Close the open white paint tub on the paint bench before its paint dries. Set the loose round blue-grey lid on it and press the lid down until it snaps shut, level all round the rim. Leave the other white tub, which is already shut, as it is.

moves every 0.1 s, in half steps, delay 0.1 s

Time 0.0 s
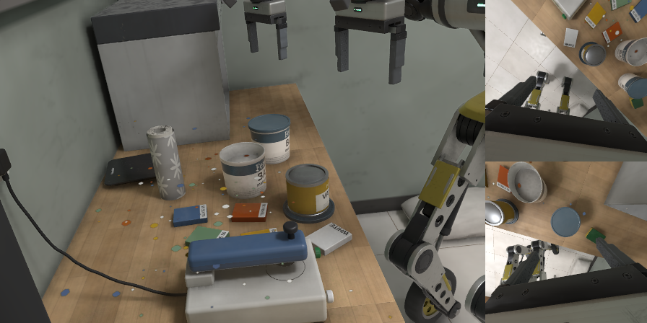C527 R507569532500600500446500584110e551535585 L547561445500600500446500584110e599516396

hold
L494510505500504503500
L484526512498512504500
L473546521498520507500
L461562528497526510500
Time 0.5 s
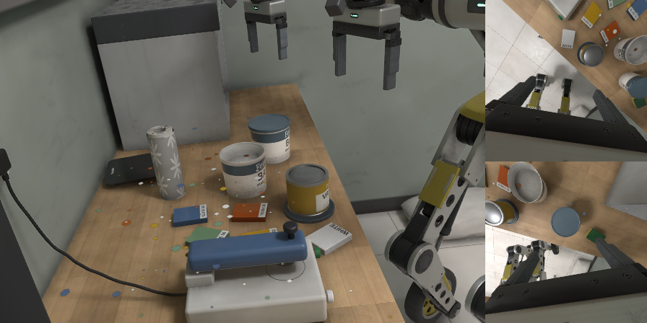C527 R507569532500600500446500584110e551535586 L544566447497600499453499588110e597519398

L458572531499530511500
L456574532499532511500
L458574531497532512500
L459576529497530512500e480534526
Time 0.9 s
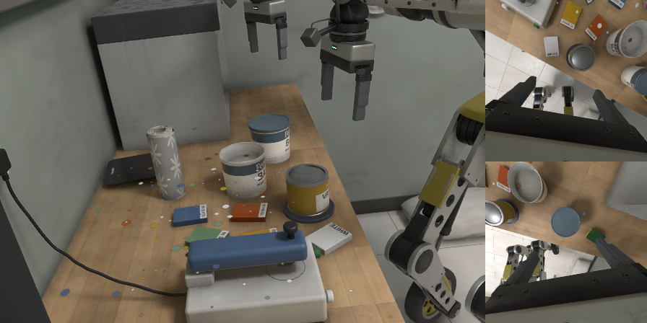C527 R507569532500600500446500584110e551535585 L536580453490599499472498596110e593526401

L461576525497530512500
L462576522498530514500
L465580520498532514500
L467582516497532512500
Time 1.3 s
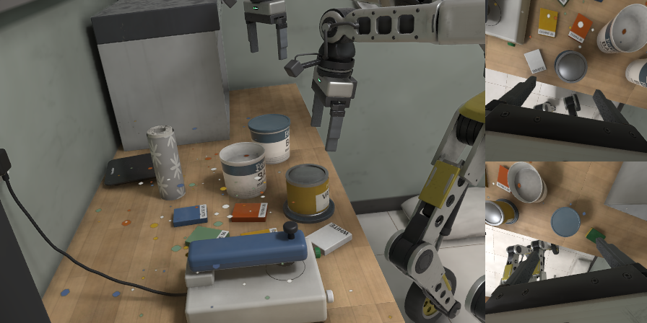C527 R507569532500600500446500584110e551535585 L527597458481598501495498600110e589534407

L474570513497526510500
L482548506499518508500
L490526503499510506500
hold
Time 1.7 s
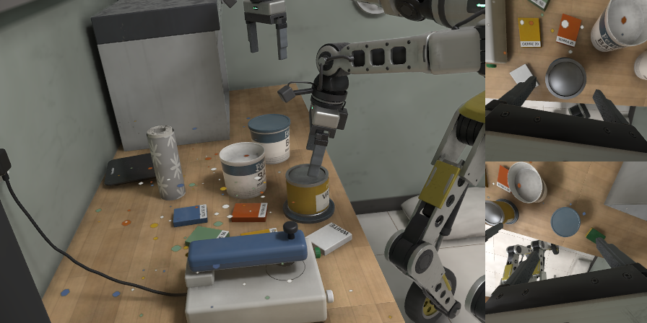C527 R507569532500600500446500584110e551535585 L522610461474597503513500599110e587544409

hold
hold
hold
L494522499e498508507
L488544501e495520517
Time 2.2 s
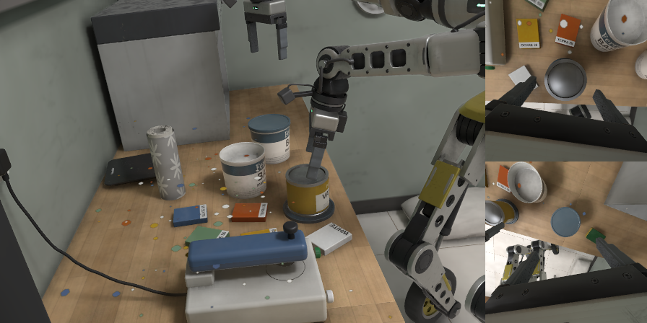C527 R507569532500600500446500584110e551535585 L522611461474596503513500599110e587544409

L484560502e496532521
L484560502
L487550503
L491534502
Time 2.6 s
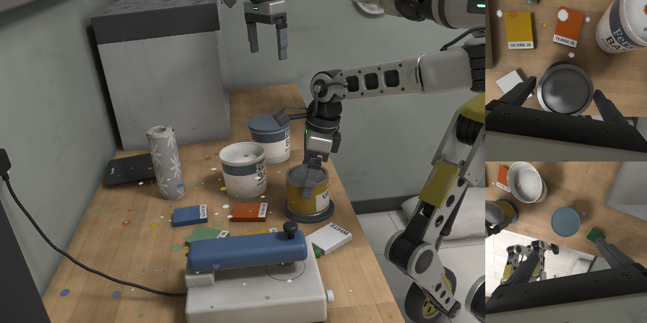C527 R507569532500600500446500584110e551535585 L519624461474597503513500599110e586552415

L496518501
hold
hold
L499498498500500500460
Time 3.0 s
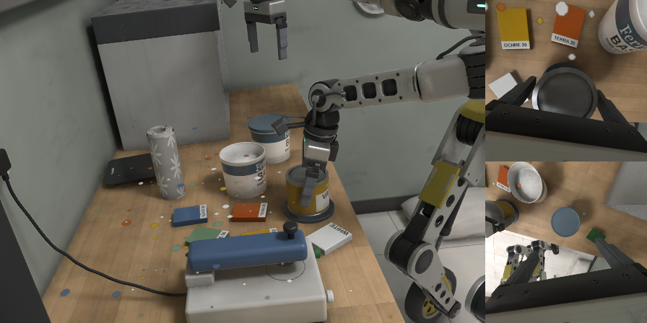C527 R507569532500600500446500584110e551535585 L518626461474597503513500599110e586554416

L499498498500500500460
L500500500500500500460
L500500500500500500490
L500500500500500500490
L500500500500500500490
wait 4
L502482499
R500502497 L503464495
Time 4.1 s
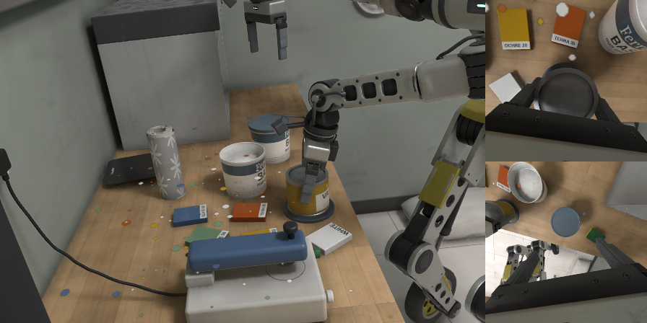C527 R507569532500600500446500584110e551535585 L518626461474597503513500599090e586554416

R507506479 L508442478
R513514455 L521432458
R518522430e487484490 L531448435e526460429
R522530414e469466463 L535472422e534470423
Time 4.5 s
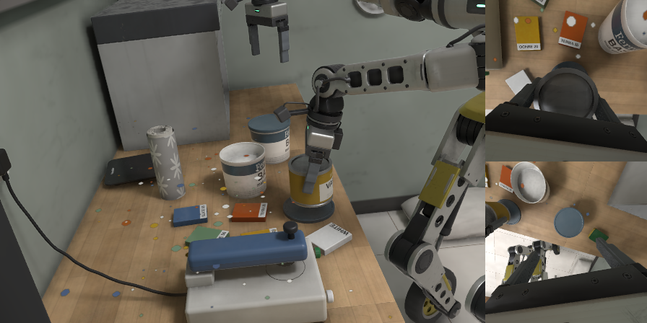C527 R509571525500600500446500584110e548531582 L521615455474596503513500599090e589546404

R524536407e462462451 L537490415e540484425
R524538407e460468445 L536492413e544488427
R525544412 L539498414e547490430
R523546413 L536498413
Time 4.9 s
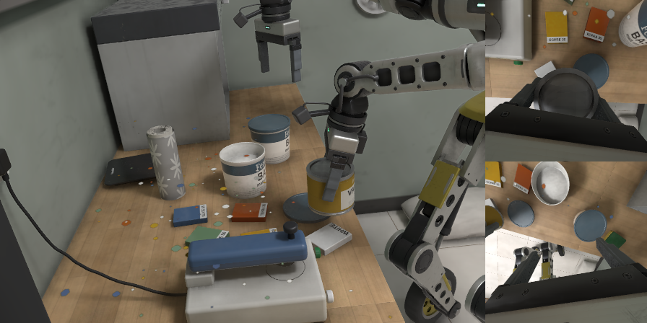C527 R514579506500600501446500584110e539524571 L529613437474596503513500599090e599543388

R525550415 L536500413
R523554416 L534498417
R521560420 L529498434
R520566426 L521498453
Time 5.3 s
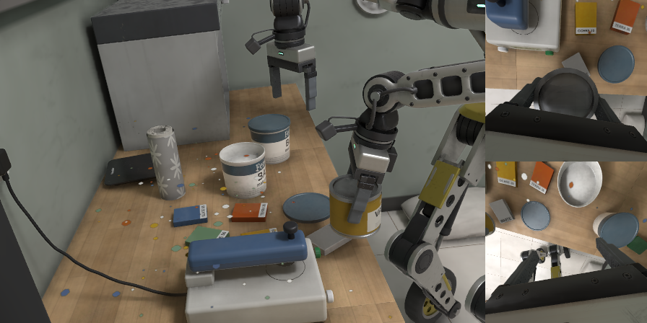C527 R518589490500600501446500584110e533522559 L535614421474596503513500599090e607543379

R518572432e472510423 L511498476
R516576436e476516424 L504498492
R515582445e480526429
R514588453e484536434
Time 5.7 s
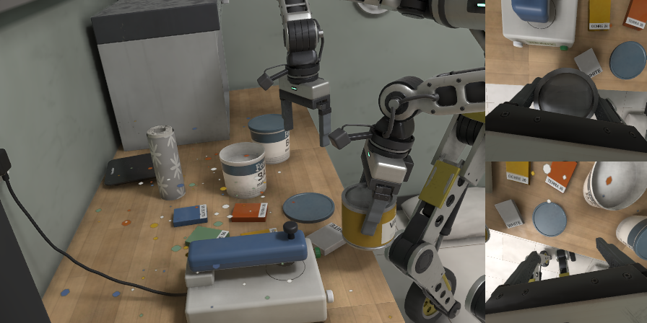C527 R522604475500600501447500584110e527524542 L538614414474597503513500599090e612543375

R513592462e487542441
R511590471e491548449
R506572482e494538464
R504548492
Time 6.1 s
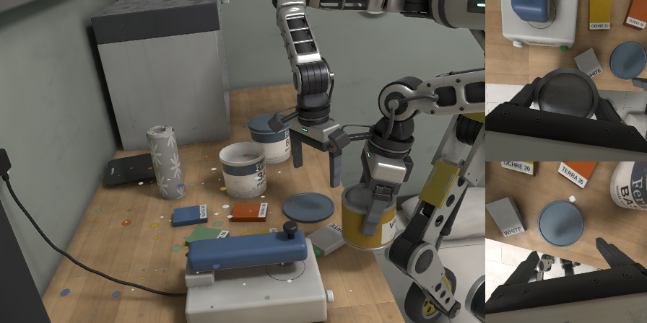C527 R526625466500600501447500584110e523535527 L538614414474597503513500599090e612543375

R500524497
hold
hold
hold
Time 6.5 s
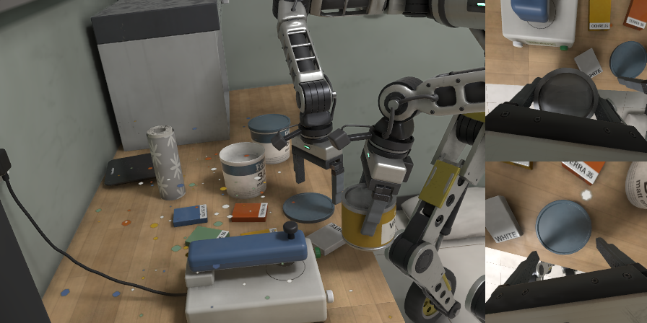C527 R526630465500600500446500584110e523537525 L538614414474597503513500599090e612543375

hold
R502512503
R504526505
R504532505e499526498
R501530502e498534504
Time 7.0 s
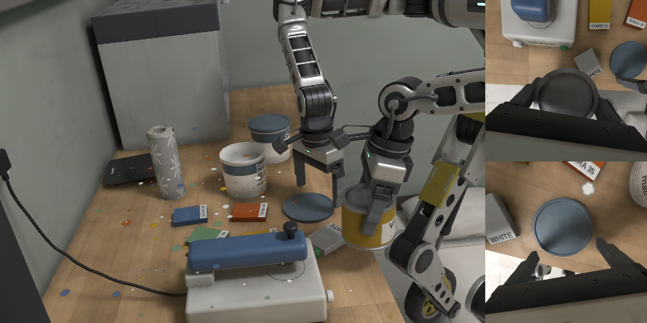C527 R526634465500600500446500584110e523540525 L538614414474597503513500599090e612543375

R499524498e500528500
R495514497 Le498494501
R491504495
R491500495
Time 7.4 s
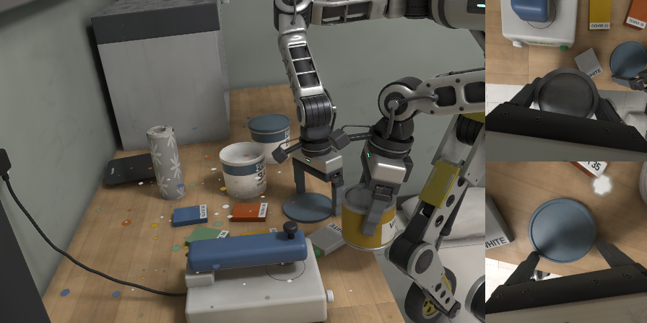C527 R525638465500600500446500584110e523543525 L538614414474597503513500599090e612543375

R493500495
hold
hold
hold
R500500500500500500496
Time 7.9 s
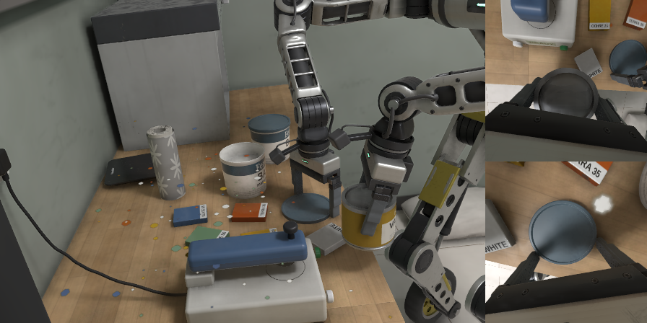C527 R524638464500600500447500584110e523543524 L538614414474597503513500599090e612542375

hold
hold
R500500500500500500506
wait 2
R501486502
R500468500
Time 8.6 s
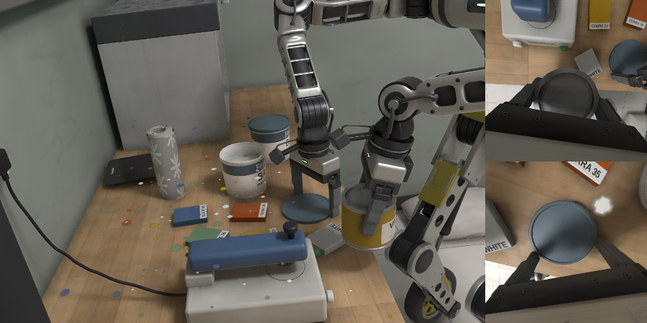C527 R524638464500600500447500585109e523543524 L538614414474597503513500599090e612542375

R498444501
R497426502
R494418505
R488418507
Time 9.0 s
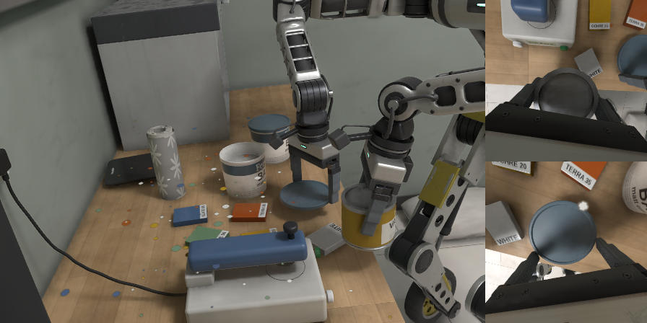C527 R524627464500600500447500584109e523538528 L538614414474597503513500599090e612542375

R480422510
R475426514
R474444515
R474464513
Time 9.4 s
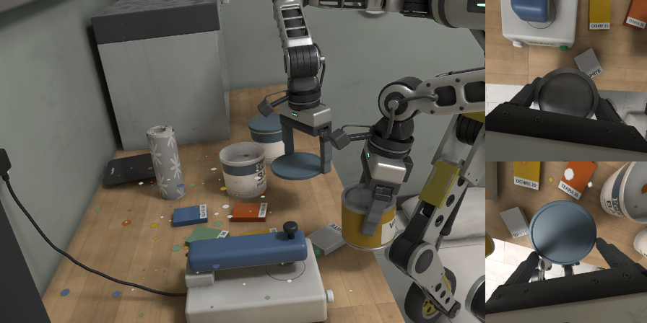C527 R520610467500600500447500584109e524530534 L538614414474597503513500599090e612542375

R483484508500500500500
hold
hold
hold
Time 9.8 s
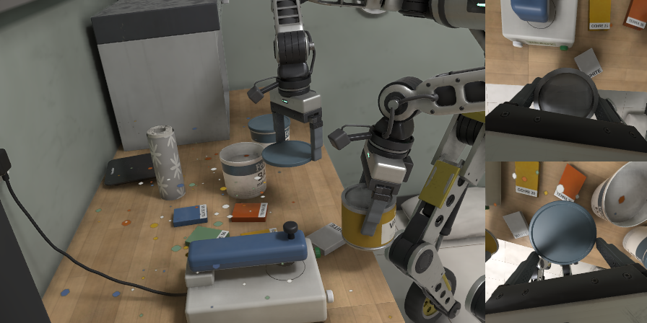C527 R516605468500600500446500584109e525529537 L538614414474597503513500599090e612542375

R487500513
R473498527
R455498543e506498533
R442498553
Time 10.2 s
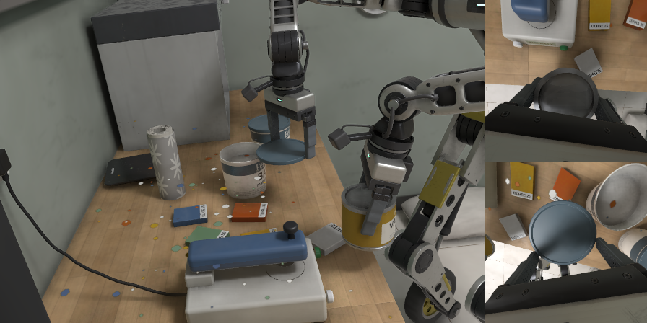C527 R512605472500600500446500584109e525529539 L538614414474597503513500599090e612542375

R436500558
R436502561
R438506561
R442508558
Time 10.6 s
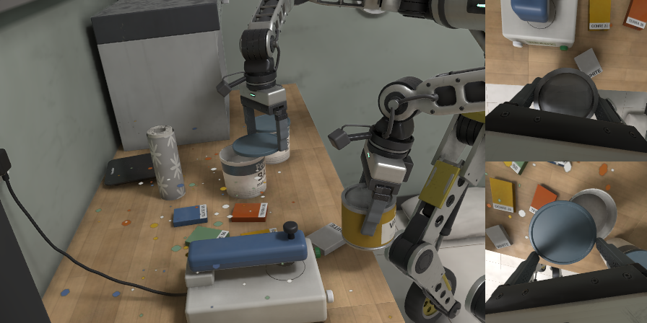C527 R497606486501600500446501584109e527531549 L538614414474597503513500599090e612542375

R457510546
R475510527
R490506513
hold
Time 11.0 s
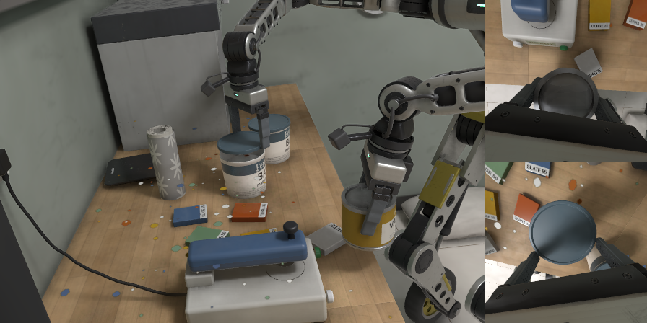C527 R491608493500600500446500584109e528533552 L538614414474597503513500599090e612542375

hold
hold
hold
R502512499
R500524497
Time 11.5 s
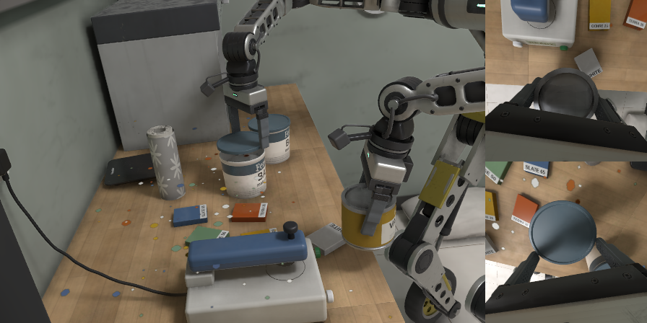C527 R491608493500600500446500584109e528533552 L538614414474597503513500599090e612543375

R502524499
R502514499
R501508502
R500502500e499494496
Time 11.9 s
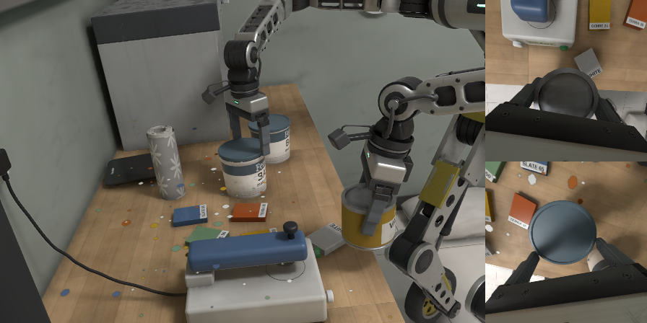C527 R491612493500600500446500584109e527535551 L538614414474597503513500599090e612542375

R500500500
hold
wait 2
R501502502
R501506502
